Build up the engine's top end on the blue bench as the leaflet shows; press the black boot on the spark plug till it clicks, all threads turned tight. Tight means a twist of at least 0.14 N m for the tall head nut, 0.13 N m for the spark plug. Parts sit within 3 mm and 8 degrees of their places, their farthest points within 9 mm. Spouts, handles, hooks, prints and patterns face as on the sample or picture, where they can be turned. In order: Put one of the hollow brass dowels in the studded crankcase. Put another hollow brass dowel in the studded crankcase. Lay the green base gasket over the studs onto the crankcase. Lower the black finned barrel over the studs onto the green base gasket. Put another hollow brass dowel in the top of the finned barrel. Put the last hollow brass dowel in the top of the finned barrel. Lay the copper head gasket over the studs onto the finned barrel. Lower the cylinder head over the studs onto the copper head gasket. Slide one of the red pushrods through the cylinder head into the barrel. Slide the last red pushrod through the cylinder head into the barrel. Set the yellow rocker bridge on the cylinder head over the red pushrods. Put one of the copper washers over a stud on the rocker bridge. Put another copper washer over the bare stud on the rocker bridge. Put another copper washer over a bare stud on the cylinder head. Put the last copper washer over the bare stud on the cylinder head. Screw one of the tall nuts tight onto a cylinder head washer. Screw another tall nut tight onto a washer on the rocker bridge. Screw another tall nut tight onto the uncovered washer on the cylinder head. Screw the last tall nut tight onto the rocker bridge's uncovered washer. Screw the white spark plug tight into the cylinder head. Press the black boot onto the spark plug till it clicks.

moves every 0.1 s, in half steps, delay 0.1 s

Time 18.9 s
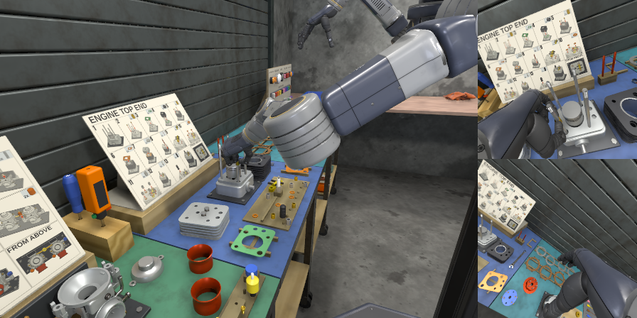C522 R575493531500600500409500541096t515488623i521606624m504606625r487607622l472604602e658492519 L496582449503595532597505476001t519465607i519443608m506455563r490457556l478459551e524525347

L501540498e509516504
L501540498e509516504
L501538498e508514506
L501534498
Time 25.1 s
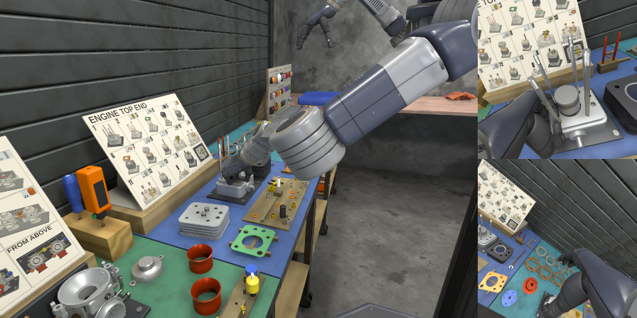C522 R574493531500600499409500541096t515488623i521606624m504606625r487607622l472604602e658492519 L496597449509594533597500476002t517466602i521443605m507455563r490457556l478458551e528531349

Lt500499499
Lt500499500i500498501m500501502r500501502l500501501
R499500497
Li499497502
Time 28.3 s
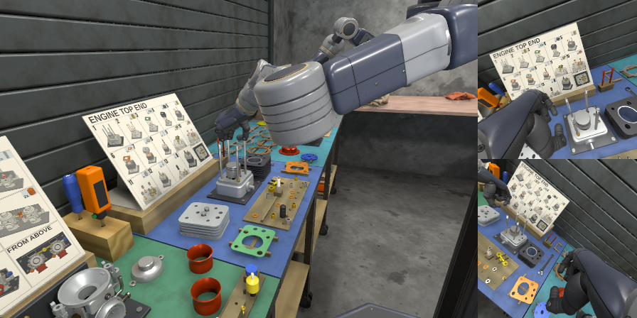C522 R562535500499600492404501527015t517526607i518566608m506544574r490540566l479539560e655520512 L494557439509595531596501471008t517469606i518437607m507456574r490460566l478461559e520512335

R477580440497492501500t499500500i500499500m500499500r500500499l500501500 L484460399496514500500e529468407
R477580442497492501500t501502500m500500501r500501500l500500501 L483460401497514501500e536466411
R478582443495492502500t500501500i499502501m500500501r500500501l500500501 L485460402496514503500e542468416
R482584449495492502500t500502501i499502501m500500501 L486462400495514502500e546468422
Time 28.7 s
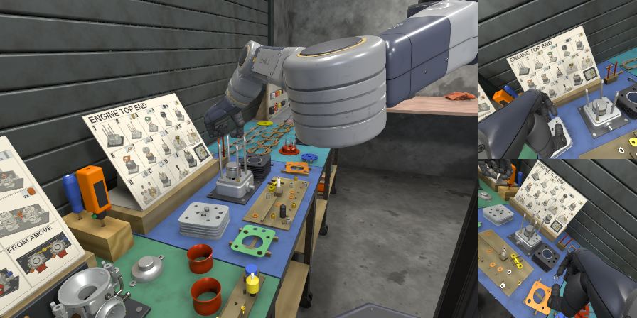C522 R557553487499599490402501521010t517528606i518562607m507543574r490540565l479539559e653532506 L491548417511596528592501461008t517469606i518437607m507456574r490460566l478461559e527505314

R486584460497494501500e501532470 L486460400495512502500e551472431
R490584471497494501500t500501501 L485460402496512503500e553480439
R493582481497492501500i500501500 L485460402496514503500e555484444
R498582490497492501500 L485462402496514500500e551488453
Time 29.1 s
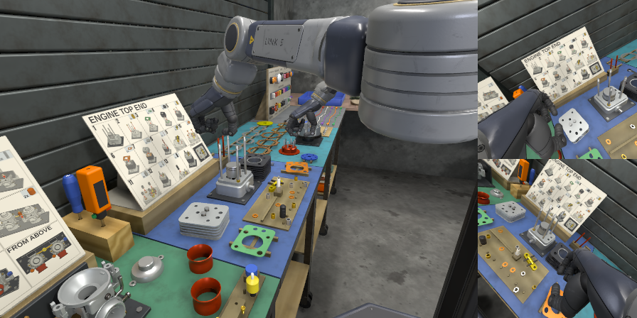C522 R553572477499599486401501515009t517530607i518564608m507543575r490540566l479539560e654540498 L488540394511597523588502452008t517469606i518437607m507456574r490460566l478461559e539499298

R500582496496494503500 L485460402496514500500e547490462
R500580500496494503500 L485460402496514503500e543492470
R502580501497494501500 L485460402496514503500
R504568502497496501500 L487460403495514502500
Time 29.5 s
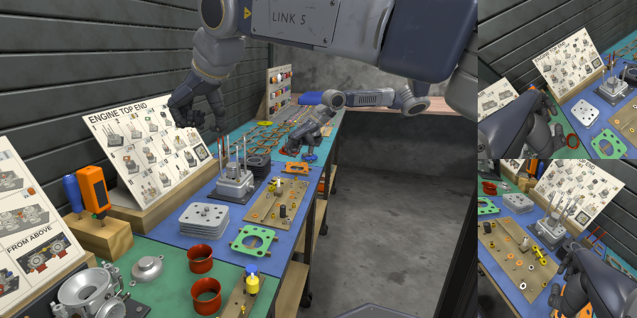C522 R552590476499599484400500509009t517530607i518564608m507543575r490540566l479539560e656542494 L484531372512597520582501443008t517469606i518437607m507456574r490460566l478461559e550497289

R502548501 L487460403495514502500
R502528501 L486462405495514502500e516486490
R503510499 L487468412495512502500e513480491
R503500499500498500500 L492480429496510503500
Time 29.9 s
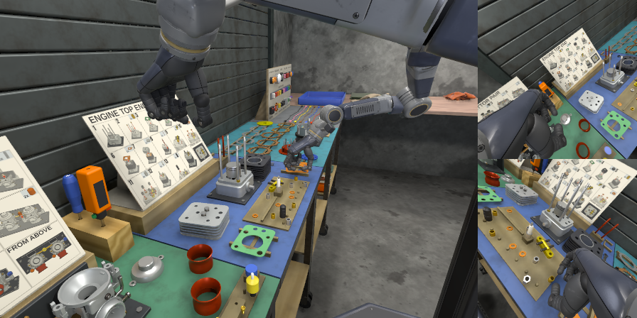C522 R552602476499598483400500508009t517530607i518564608m507543575r490540566l479539560e656544493 L481522350512598515576501435008t517469606i518437607m507456574r490460566l478461559e556495286

R502498501 L495496455497506501500
R502500501500500500500 L499506479
R502500501 L501506494500502500500
hold
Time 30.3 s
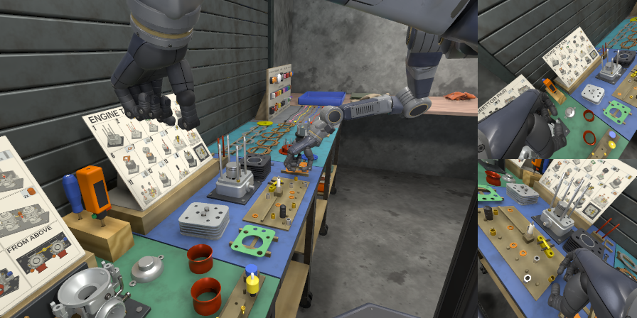C522 R552602476499598483400500507009t517530607i518564608m507543575r490540566l479539560e656544493 L479521338512598513573500431008t517469606i518437607m507456574r490460566l478461559e558495285

L504498502
hold
hold
hold
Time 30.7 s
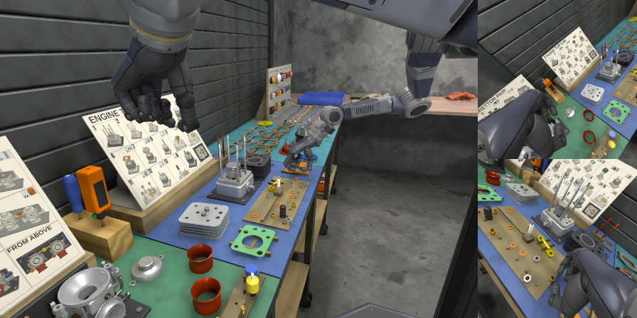C522 R552602476499598483400500507009t517530607i518564608m507543575r490540566l479539560e656544493 L479521338512598513572500431008t517469606i518437607m507456574r490460566l478461559e558495285

R504498502 L505498504
hold
hold
hold
R493510497
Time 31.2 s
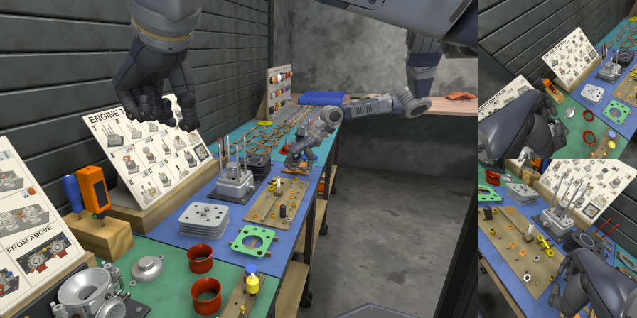C522 R552602476499598483400500507009t517530607i518564608m507543575r490540566l479539560e656544493 L479521339512598513572500431008t517469606i518437607m507456574r490460566l478461559e558495285

R486518493
R489522495
R496524498
R500522500
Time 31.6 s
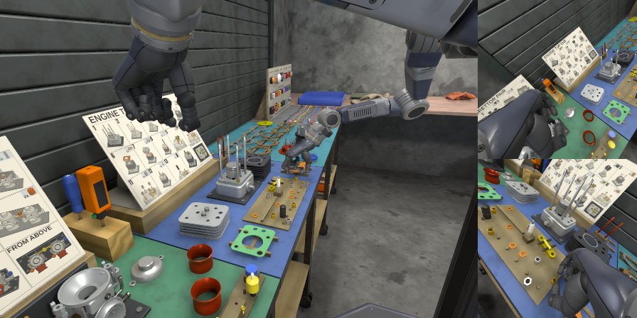C522 R550606475499598483400500507009t517530607i518564608m507543575r490540566l479539560e654545492 L479521339512598513572500431008t517469606i518437607m507456574r490460566l478461559e558495285

R503518499
hold
R502502501
hold
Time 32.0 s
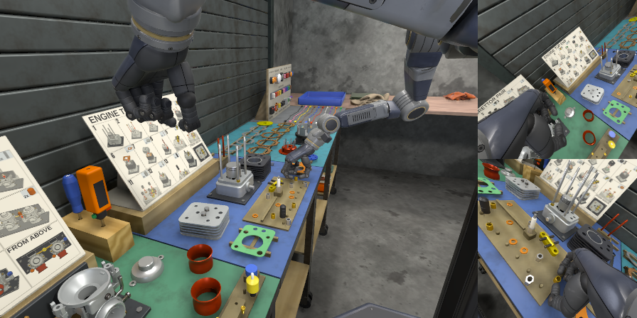C522 R550610475499598483400500507009t517530607i518564608m507543575r490540566l479539560e653546491 L479521339512598513572500431008t517469606i518437607m507456574r490460566l478461559e558495285

hold
Rt500504499i500496500
R502498501t500505499i500495500
Rt500505500
Ri500495500
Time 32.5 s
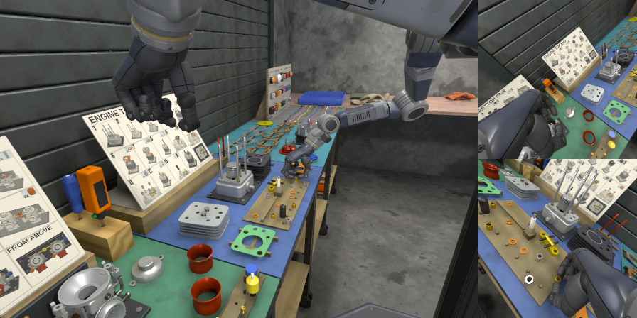C522 R550610475499598483400500507003t517534606i518561608m507543575r490540566l479539560e653546491 L479521339512598513572500431008t517469606i518437607m507456574r490460566l478461559e558495285

Ri500495500
Rt500498499i500498499
Rt501501497i501497497m500500497r500500498l500500498
Rt501505496i501495496r500500497l501500497
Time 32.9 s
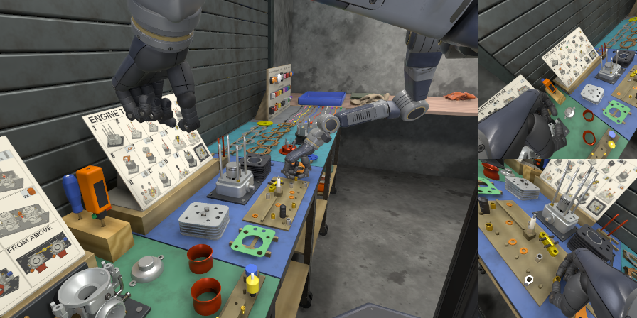C522 R550609475499598483400500507002t517533607i518558608m507543574r490540566l479539560e653546491 L479521339512598513572500431008t517469606i518437607m507456574r490460566l478461559e558495285

Rt501506497m500500497
Rt501507498i501494498m500500497r500500497l501501497
Ri501493498m500500497r500500497
Rm500500497l500500498
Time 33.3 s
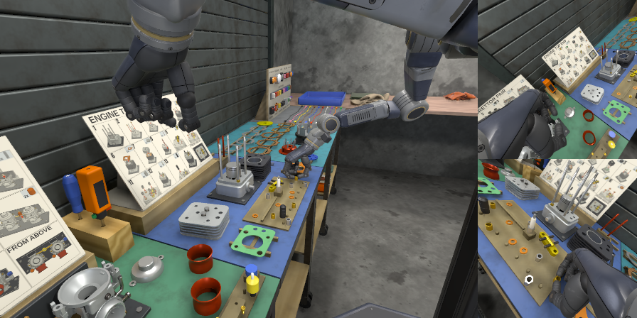C522 R550610475499598483400500507001t518535605i518558607m507543570r490540562l479540556e653546491 L479521339512598513572500431008t517469606i518437607m507456574r490460566l478461559e558495285

Rt500508497i501492497m500500497r500500497l500500498
R502496501m500500497l500500498
R502482501
R502462501t501508496m500500497r500501498l500501498
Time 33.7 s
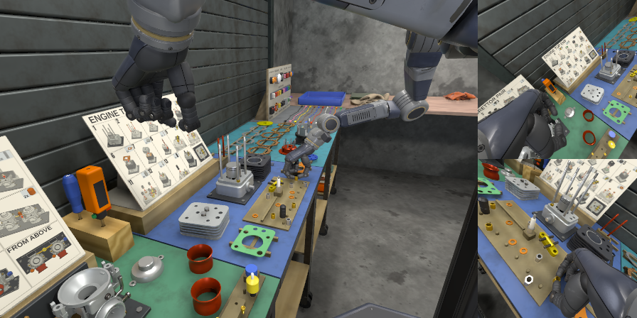C522 R550609475499598483400500507001t517535606i518557608m507544567r490540559l479540554e653546491 L479521339512598513572500431008t517469606i518437607m507456574r490460566l478461559e558495285

R502440501
R500420500501500503500
R489410499i502492495m500501498r499501498l500501499
R475410497
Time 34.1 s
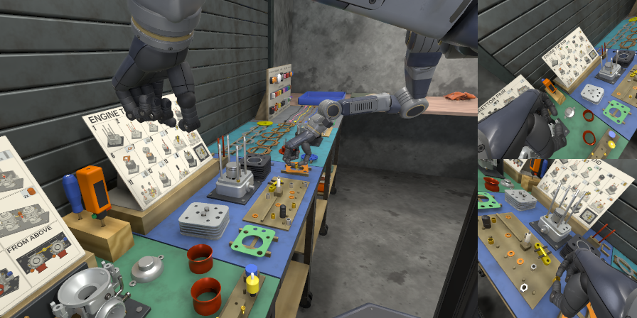C522 R549594475498599483400499507001t517535606i518557608m507544564r491541558l478541552e654544494 L479521339512598513572500431008t517469606i518437607m507456574r490460566l478461559e558495285

R449424496502500501500
R427440494r500502499
R417450493e403484531
R412456494501500503500e401474530
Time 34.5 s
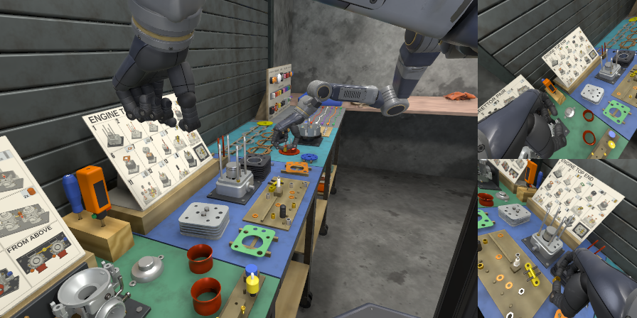C522 R536578474498599484400499507001t517535606i519557608m507545563r490542556l478542551e641543499 L479521339512598513572500431008t517469606i518437607m507456574r490460566l478461559e558495285

R412456494e403470527
R413456492e404466520
R412456494500500504500e405460512
R412456494e411458506
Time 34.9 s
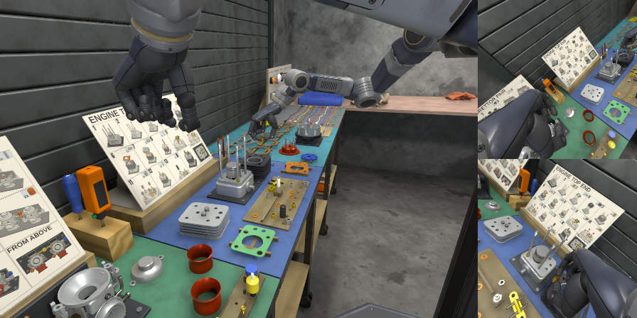C522 R516569472497599484400498507001t517535606i519557608m507545563r490543556l478542551e619536505 L479521339512598513572500431008t517469606i518437607m507456574r490460566l478461559e558495285

R412456494503500504500e412456498
R415456493e416454491
R421462493e425458484
R436472496500500504500e442468483
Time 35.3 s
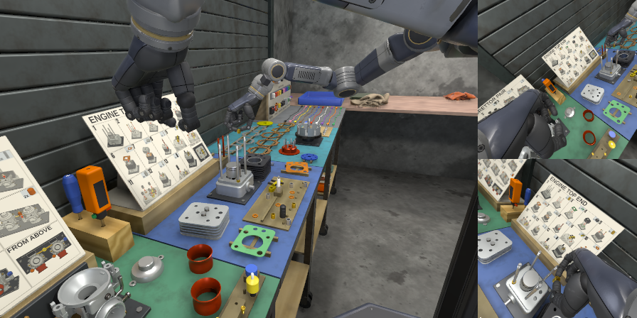C522 R496559470496599485400497507001t517535606i519557608m507545563r490543556l478542551e599526505 L479521339512598513572500431008t517469606i518437607m507456574r490460566l478461559e558495285

R463494498
R490516502
R503516504
hold
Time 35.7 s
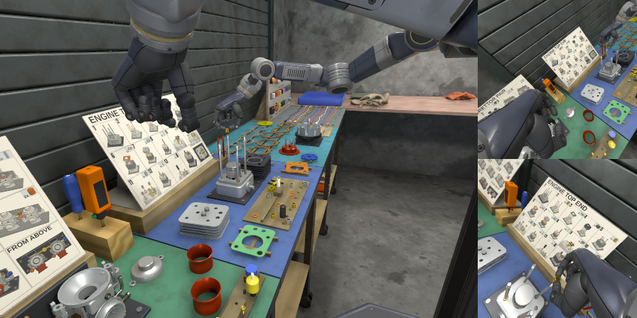C522 R488559469494599485400495507001t517535606i519557608m507545563r490543556l478542551e591522502 L479521339512598513572500431008t517469606i518437607m507456574r490460566l478461559e558495285

R504500502
hold
hold
R504500502500502500500t502508496
R505500504
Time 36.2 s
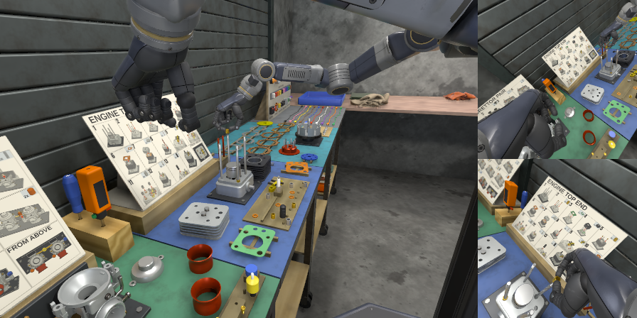C522 R488560470494599485400495507001t517535606i519557608m507545563r490543556l478542551e591523501 L479521339512598513572500431008t517469606i518437607m507456574r490460566l478461559e558495285

R505504504
R504508502
R504510502
R502510501
